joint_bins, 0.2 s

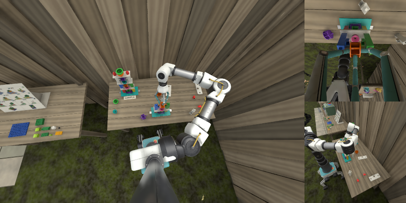R joints 109 51 -104 106 -62 97 -1, 383 -174 254, -41 4 -91, -54 -81 21, 24, tips 0 -25 199, 21 13 199, -5 3 194. Torso joints 283. Base. Camera 113 -21 1082, 35 -8 -93, -23 -97 0

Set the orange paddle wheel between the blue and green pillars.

126 128 128 128 127 127 128 13 128 128 128 128 128 128 128 128 128 128 128 128 128
